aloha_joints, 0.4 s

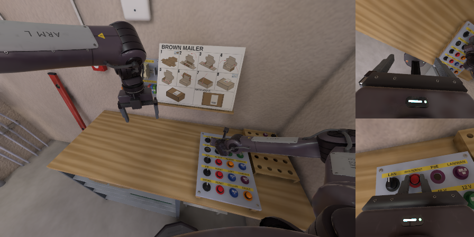R joints 72 61 -114 99 -18 -52 -48, 548 -365 80, 64 -33 -69, -46 -89 0, 27. L joints 131 13 -120 85 -75 42 157, 511 67 400, 0 0 -100, 0 -100 0, 110. Torso joints 869. Base. Camera 130 -14 735, 71 -13 -69, -18 -98 0
[2.292, 0.223, -2.100, 1.483, -1.308, 0.727, 2.737, 1.00, 1.256, 1.069, -1.992, 1.728, -0.309, -0.911, -0.834, 0.25, 0.869, 0.000, 0.000, 0.000]

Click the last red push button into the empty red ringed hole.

[2.301, 0.233, -2.093, 1.502, -1.311, 0.724, 2.745, 1.00, 1.265, 1.092, -1.967, 1.756, -0.366, -0.896, -0.819, 0.00, 0.868, 0.000, 0.000, 0.000]
